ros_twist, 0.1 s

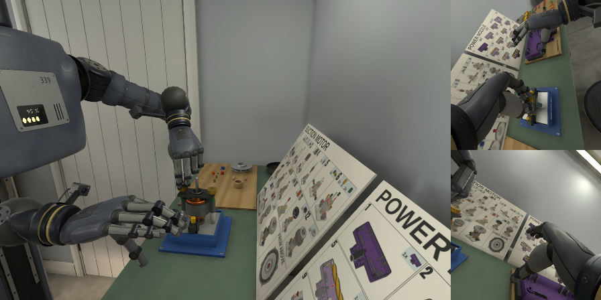R 413 -125 127, 76 11 -64, 65 -3 76, 96, tips 15 -12 123, 21 106 124, 4 106 125, -13 107 122, -28 104 102. L 386 78 141, 0 0 -100, -49 87 0, 8, tips 16 -35 124, 23 -59 126, 6 -57 124, -10 -40 66, -22 -39 60. Base. Camera 561 -421 372, -12 95 -28, 99 12 -1

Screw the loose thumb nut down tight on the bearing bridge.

right_twist: {linear: {x: 0.000, y: 0.000, z: 0.000}, angular: {x: 0.00, y: 0.00, z: 0.00}}
right_gripper: {position: 0.096}
right_thumb: {thumb_x: 0.000, thumb_y: 0.000, thumb_z: 0.000}
right_index: {index_x: 0.000, index_y: 0.000, index_z: 0.000}
right_middle: {middle_x: 0.000, middle_y: 0.000, middle_z: 0.000}
right_ring: {ring_x: 0.000, ring_y: 0.000, ring_z: 0.000}
right_little: {little_x: 0.000, little_y: 0.000, little_z: 0.000}
left_twist: {linear: {x: 0.003, y: 0.002, z: 0.001}, angular: {x: 0.01, y: -0.01, z: -1.90}}
left_gripper: {position: 0.010}
left_thumb: {thumb_x: 0.000, thumb_y: 0.000, thumb_z: 0.000}
left_index: {index_x: 0.000, index_y: 0.000, index_z: 0.000}
left_middle: {middle_x: 0.000, middle_y: 0.000, middle_z: 0.000}
left_ring: {ring_x: 0.000, ring_y: 0.000, ring_z: 0.000}
left_little: {little_x: 0.000, little_y: 0.000, little_z: 0.000}
cmd_vel: {linear: {x: 0.000, y: 0.000}, angular: {z: 0.00}}
